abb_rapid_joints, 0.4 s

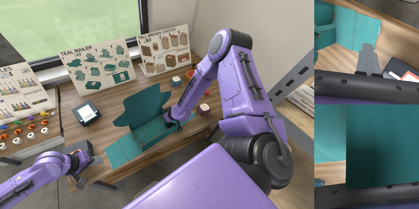R joints 113 33 4 117 -14 38 -43, 448 -306 21, 52 4 -85, -8 100 0, 6. L joints 73 62 77 125 -88 -51 77, 374 104 102, 4 -50 -87, -2 87 -50, 0. Torso joints 837. Base. Head -32 54. Camera 110 -36 743, 49 -31 -81, -53 -85 0
T_ROB_R: MoveAbsJ [113.3,32.9,3.9,117.1,-14.3,37.6,-42.6], vmax, fine, tool0;
T_ROB_R: g_MoveTo 6.3;
T_ROB_L: MoveAbsJ [72.8,61.6,76.7,124.8,-88.1,-51.3,76.8], vmax, fine, tool0;
T_ROB_L: g_MoveTo 0.0;
Set_torso [836.7];
Set_base [0.0,0.0,0.0];
Set_head [-32.0,54.4];

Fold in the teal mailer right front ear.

T_ROB_R: MoveAbsJ [112.4,32.4,4.0,116.4,-13.6,36.6,-42.5], vmax, fine, tool0;
T_ROB_R: g_MoveTo 0.0;
T_ROB_L: MoveAbsJ [73.0,63.0,76.5,124.5,-86.8,-50.9,77.6], vmax, fine, tool0;
